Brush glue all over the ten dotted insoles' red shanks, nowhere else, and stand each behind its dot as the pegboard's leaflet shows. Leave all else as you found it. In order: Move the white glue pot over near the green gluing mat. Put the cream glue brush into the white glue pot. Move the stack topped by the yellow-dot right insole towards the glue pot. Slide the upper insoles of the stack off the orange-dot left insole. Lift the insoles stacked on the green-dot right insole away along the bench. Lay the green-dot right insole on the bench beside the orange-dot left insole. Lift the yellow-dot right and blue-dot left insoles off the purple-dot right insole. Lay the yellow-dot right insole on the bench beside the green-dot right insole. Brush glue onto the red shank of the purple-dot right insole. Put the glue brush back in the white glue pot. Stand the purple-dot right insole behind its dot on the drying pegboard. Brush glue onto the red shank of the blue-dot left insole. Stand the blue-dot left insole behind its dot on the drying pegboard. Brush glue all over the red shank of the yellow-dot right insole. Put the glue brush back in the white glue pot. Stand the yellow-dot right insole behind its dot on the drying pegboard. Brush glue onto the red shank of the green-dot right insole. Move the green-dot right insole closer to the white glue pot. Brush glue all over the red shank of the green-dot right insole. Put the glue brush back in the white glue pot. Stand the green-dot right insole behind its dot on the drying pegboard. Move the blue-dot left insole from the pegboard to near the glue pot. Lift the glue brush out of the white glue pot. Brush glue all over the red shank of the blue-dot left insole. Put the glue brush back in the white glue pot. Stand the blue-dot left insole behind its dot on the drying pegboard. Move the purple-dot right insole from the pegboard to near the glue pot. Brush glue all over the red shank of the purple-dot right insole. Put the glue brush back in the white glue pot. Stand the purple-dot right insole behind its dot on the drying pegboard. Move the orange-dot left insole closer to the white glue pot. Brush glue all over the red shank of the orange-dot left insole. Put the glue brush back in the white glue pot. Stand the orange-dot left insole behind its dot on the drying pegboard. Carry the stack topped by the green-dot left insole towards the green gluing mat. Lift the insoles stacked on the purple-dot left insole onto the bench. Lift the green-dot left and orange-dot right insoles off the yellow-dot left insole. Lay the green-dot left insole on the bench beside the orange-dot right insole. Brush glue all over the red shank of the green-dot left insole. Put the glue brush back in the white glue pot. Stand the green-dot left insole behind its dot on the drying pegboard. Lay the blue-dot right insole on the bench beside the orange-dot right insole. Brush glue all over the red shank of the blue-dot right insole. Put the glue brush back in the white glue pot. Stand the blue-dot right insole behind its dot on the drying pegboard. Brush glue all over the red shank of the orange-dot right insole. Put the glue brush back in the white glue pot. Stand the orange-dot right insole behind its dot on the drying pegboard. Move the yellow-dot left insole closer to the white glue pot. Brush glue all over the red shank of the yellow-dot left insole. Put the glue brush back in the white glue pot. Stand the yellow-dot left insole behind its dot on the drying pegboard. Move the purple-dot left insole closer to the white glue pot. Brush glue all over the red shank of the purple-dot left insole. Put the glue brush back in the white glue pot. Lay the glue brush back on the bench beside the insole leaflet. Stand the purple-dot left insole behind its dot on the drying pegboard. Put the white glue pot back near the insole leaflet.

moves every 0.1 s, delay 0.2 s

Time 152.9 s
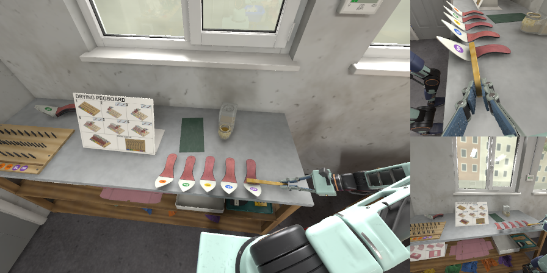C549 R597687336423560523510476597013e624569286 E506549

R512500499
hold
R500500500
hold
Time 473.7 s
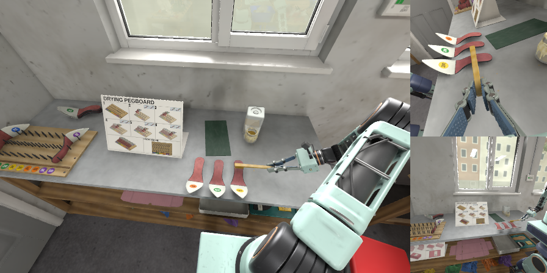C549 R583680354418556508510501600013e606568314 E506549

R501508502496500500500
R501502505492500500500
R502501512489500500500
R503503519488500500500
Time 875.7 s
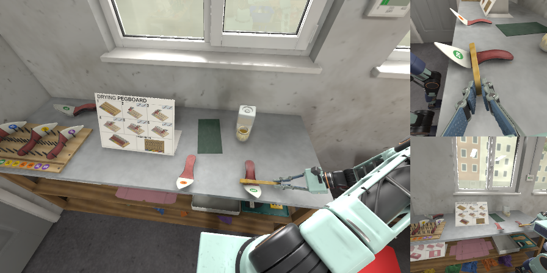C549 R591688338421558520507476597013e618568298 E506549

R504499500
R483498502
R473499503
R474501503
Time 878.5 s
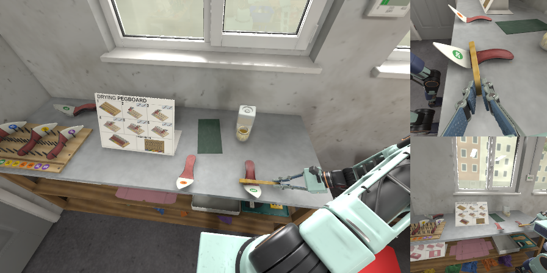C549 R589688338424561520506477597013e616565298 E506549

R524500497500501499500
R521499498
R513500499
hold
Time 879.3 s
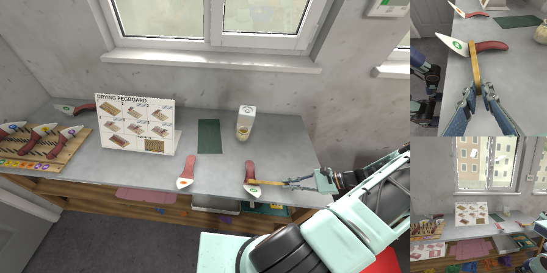C549 R600688337424562520507476597013e618568297 E506549

R513499498
R523498496
R509499498
R489500501
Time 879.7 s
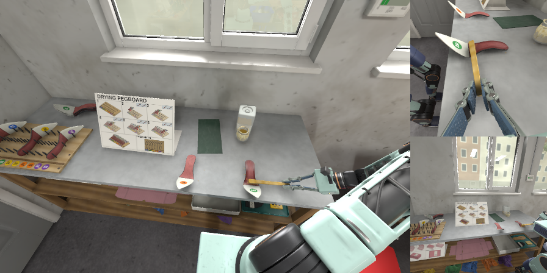C549 R602688337425562520507477597013e619568297 E506549

R488501501
R499501500500500499500
R510501499
R517501499
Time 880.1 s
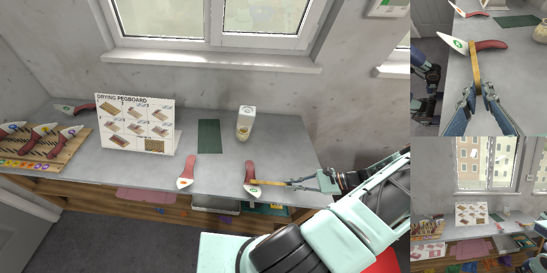C549 R602688336425562521507476597013e619568296 E506549

R520500498500501499500
R518500498
R503498499
R487497501
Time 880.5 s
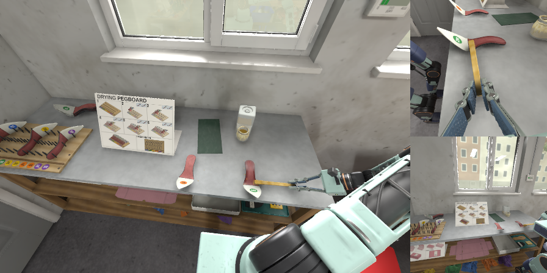C549 R607688336425563521507476597013e620570296 E506549

R478498503
R479501502
R489502501
R500502500
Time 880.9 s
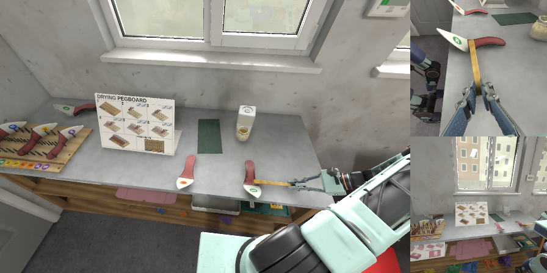C549 R605687336426564521507476597013e619567296 E506549

R510501499499500499500
R517500498
R520500498
R518500498
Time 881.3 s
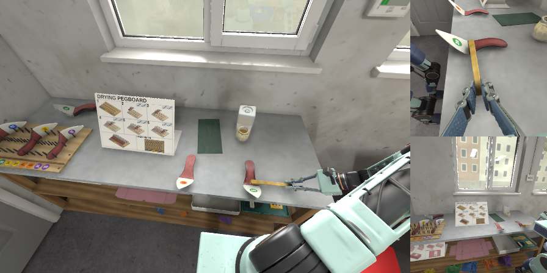C549 R603688336426564521507476597013e618567296 E506549

R503498500
R487497501
R478498502
R479500502
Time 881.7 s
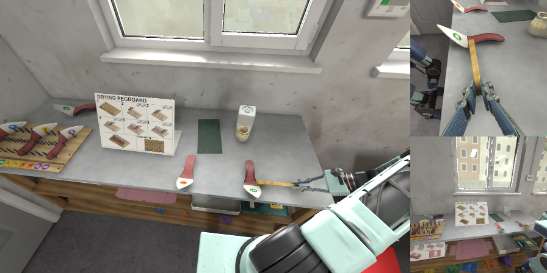C549 R609688336426564521507477597013e619569296 E506549

R488502502
R499502501500500499500
R510501499
R518500498
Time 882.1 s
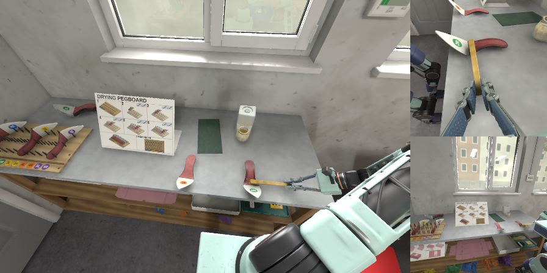C549 R602688336427565521507477597013e618566297 E506549

R521500498
R518500498
R502499499
R487497501
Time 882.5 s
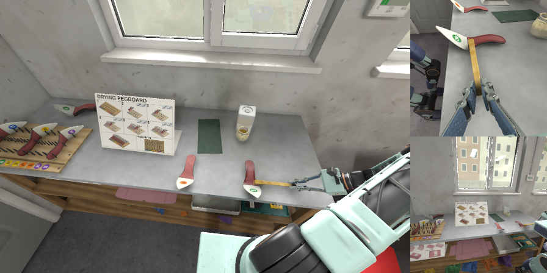C549 R608688336427565521507477597013e619568296 E506549

R478498502500500499500
R479500502
R488502502
R499502501500500500500
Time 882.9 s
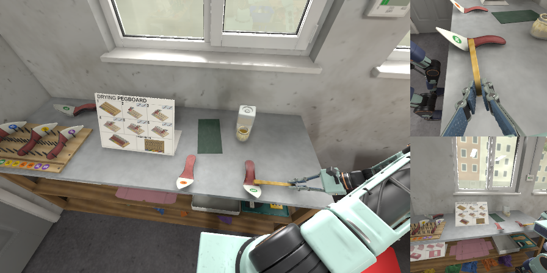C549 R605687336428566521507477597013e618566296 E506549

R510501499
R517501498500501499500
R520500498
R518500498500500499500
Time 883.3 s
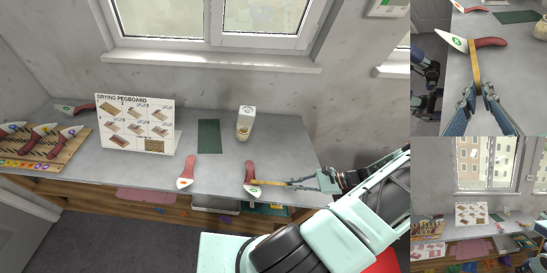C549 R603688336428566521507477597013e618565296 E506549

R504498499
R487497501
R478498502
R479500502
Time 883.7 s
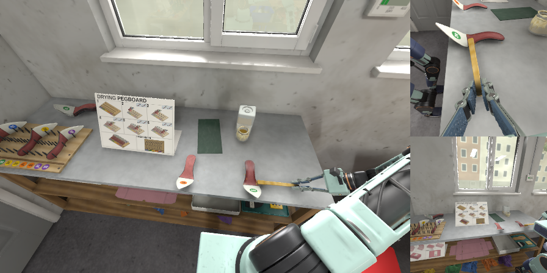C549 R609688336428566521507477597013e618567296 E506549

R488502502500500500500
R499502501
R510501499
R517500497500500499500
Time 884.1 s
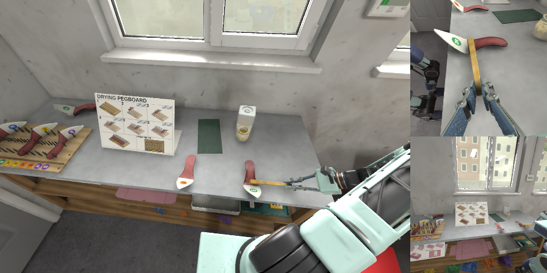C549 R602688336429567521507477597013e617563297 E506549

R520500497
R518500499
R504499500
R487497501
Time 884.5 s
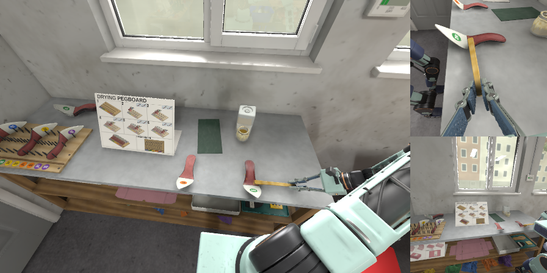C549 R607688336429567521507476597013e618566296 E506549

R478497502500500499500
R479500502
R488502502
R499503500500500500500
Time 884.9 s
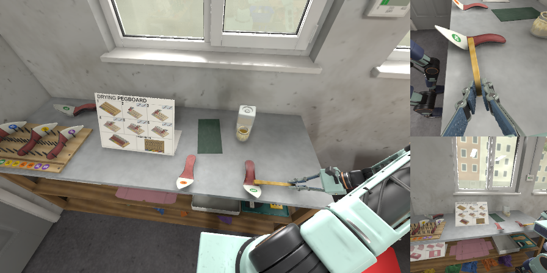C549 R605687336430568521507477597013e617563296 E506549

R510502499
R517500498500501499500
R521499498
R518499498500500499500
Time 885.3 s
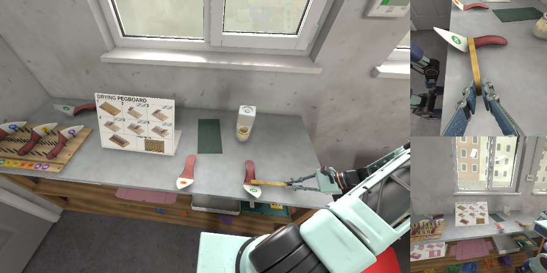C549 R603688336430568521507477597013e617564296 E506549

R503499500
R487497501
R478498502
R479500502
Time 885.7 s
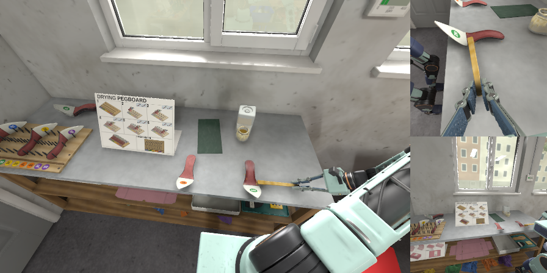C549 R609688336431569522507477597013e618565296 E506549

R488502501
R500502500500500500500
R510502499
R517501498500500499500
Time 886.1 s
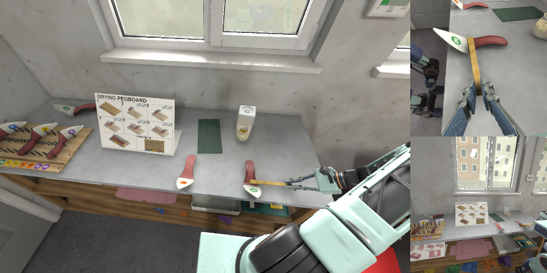C549 R602687336431569522507477597013e616561296 E506549

R518500498
R517500499500501499500
R510500499
hold
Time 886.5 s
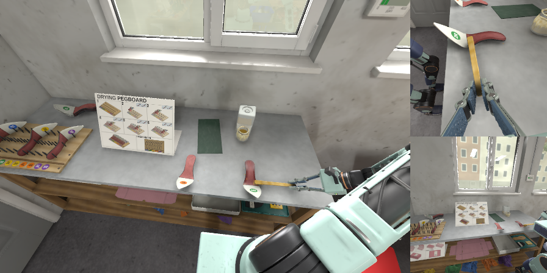C549 R608688336431570522507476597013e617564296 E506549

hold
hold
R483490523495502500500
R469482544489504501500
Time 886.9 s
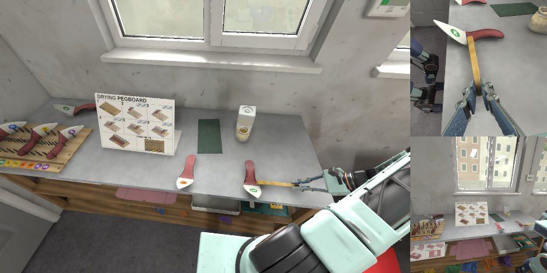C549 R610688336432570522507476597013e618564295 E506549

R478487547483502501500
R496496541479501503500
R505501539477501504500
R505504536479500503500
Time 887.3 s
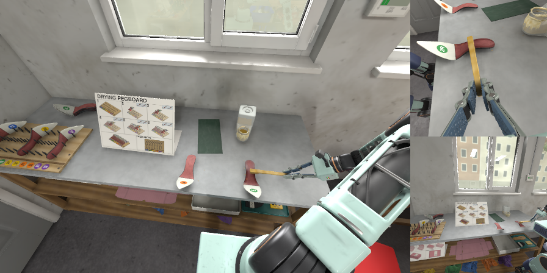C549 R602683347432572516511488599013e609561307 E506549

R505508530488500502500
R500510522496501501500
R486507511
R479502503
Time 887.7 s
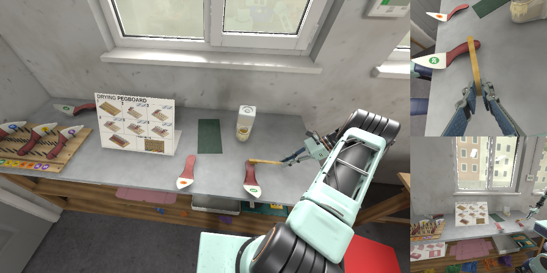C549 R604684365430571492510521597013e603582321 E506549

R489501500500500499500
R504502499
R515502498
R522500497500500500500
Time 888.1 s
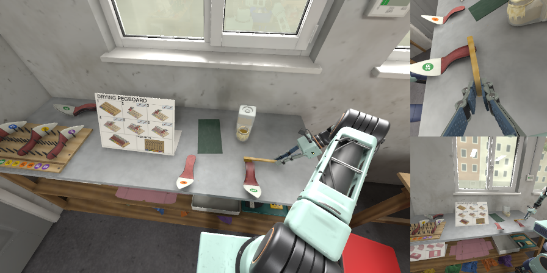C549 R598686368430571492511521597013e601582323 E506549

R526500496500500499500
R518500497
R497498501
R480496503
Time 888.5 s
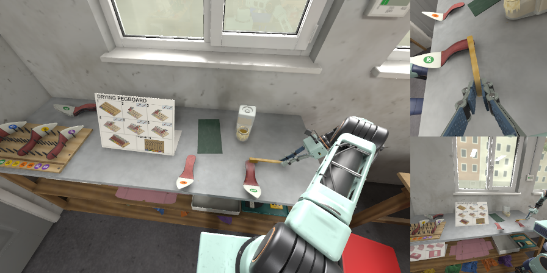C549 R607687367430571492511522597013e604588321 E506549

R473498504
R477501503
R489502501
R502502500500500499500
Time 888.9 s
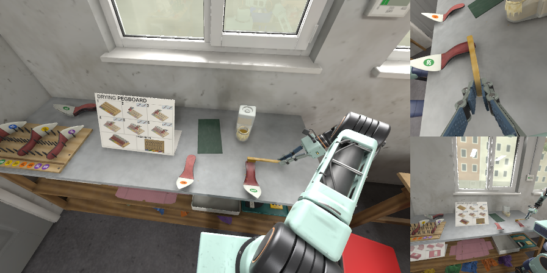C549 R601686368431572492511522597013e601582322 E506549

R515501498
R523500497
R526500496
R519500497
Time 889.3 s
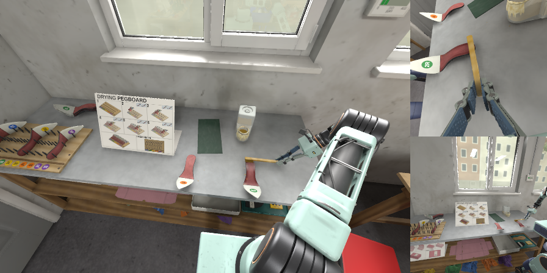C549 R600686368431572492511522597013e601582322 E506549

R497498500
R479497503
R472498504500499499500
R477501503
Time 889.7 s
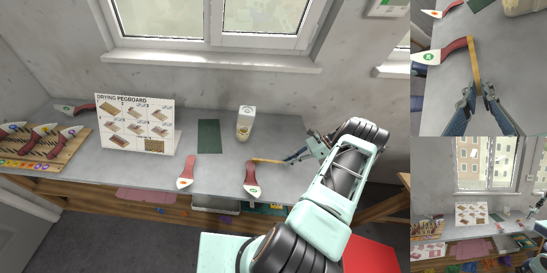C549 R608686367431572492511522597013e603586321 E506549

R489502502
R503501500500500500500
R515501498
R523500497500500499500
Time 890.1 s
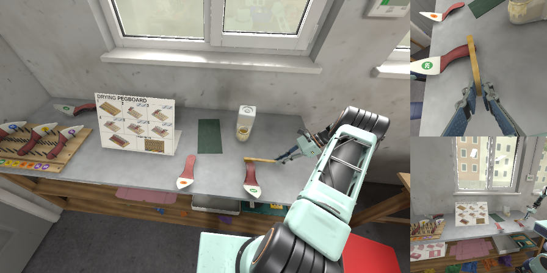C549 R598686368432573491511521597013e600580323 E506549

R526500496
R519500497
R497498500
R479497503
